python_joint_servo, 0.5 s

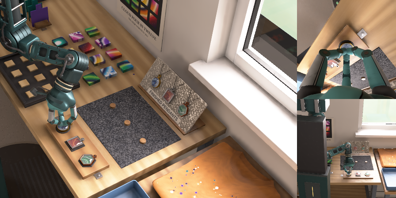R joints 59 -7 110 -41 -106 -92, 144 -243 42, 0 0 -100, 93 37 0, 0, tips 0 -7 148, 6 3 149, -6 3 149. Torso joints 760. Base. Camera -185 -1383 1300, 36 62 -69, 90 -44 7
arm.servo_j([1.030, -0.127, 1.924, -0.720, -1.841, -1.598])
arm.gripper.move(0.000)
arm.move_thumb(0.000, -0.007, 0.148)
arm.move_index(0.006, 0.003, 0.149)
arm.move_middle(-0.006, 0.003, 0.149)
torso.move(0.760)
base.move(0.000, 0.000, 0.000)

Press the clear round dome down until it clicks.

arm.servo_j([1.032, -0.131, 1.967, -0.722, -1.874, -1.630])
arm.gripper.move(0.051)
arm.move_thumb(0.000, -0.040, 0.152)
arm.move_index(0.033, 0.019, 0.153)
arm.move_middle(-0.033, 0.019, 0.153)
torso.move(0.759)
